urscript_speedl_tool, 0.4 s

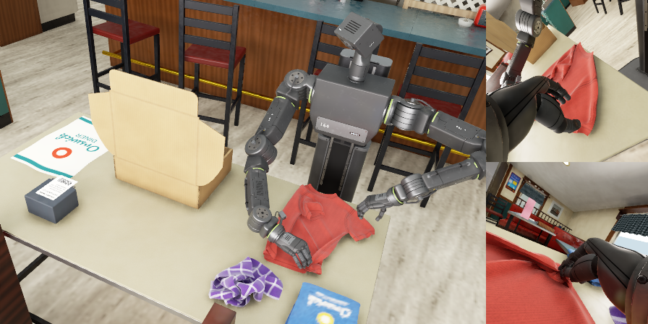R 298 1004 911, 59 77 -26, 50 -59 -63, 0, tips 12 38 104, 18 41 105, 3 40 106, -10 38 102, -23 40 92. L 535 966 1103, 0 100 0, 93 0 -37, 40, tips 12 -13 105, 17 -65 105, 3 -66 105, -11 -66 102, -24 -68 92. Base. Camera 1031, 5 58 82, 100 -9 0

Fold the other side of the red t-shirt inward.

speedl(in_tool([0.000, 0.000, 0.000, 0.00, 0.00, 0.00]), a=5) # right
rq_move(255) # right
set_thumb([0.000, 0.000, 0.000]) # right
set_index([0.000, 0.000, 0.000]) # right
set_middle([0.000, 0.000, 0.000]) # right
set_ring([0.000, 0.000, 0.000]) # right
set_little([0.000, 0.000, 0.000]) # right
speedl(in_tool([-0.025, -0.005, 0.051, 0.00, 0.00, 0.00]), a=5) # left
rq_move(167) # left
set_thumb([0.001, -0.014, -0.003]) # left
set_index([0.000, 0.010, 0.001]) # left
set_middle([0.002, 0.006, 0.002]) # left
set_ring([0.000, 0.004, 0.000]) # left
set_little([0.000, 0.003, 0.000]) # left
set_base([0.000, 0.000, 0.000])
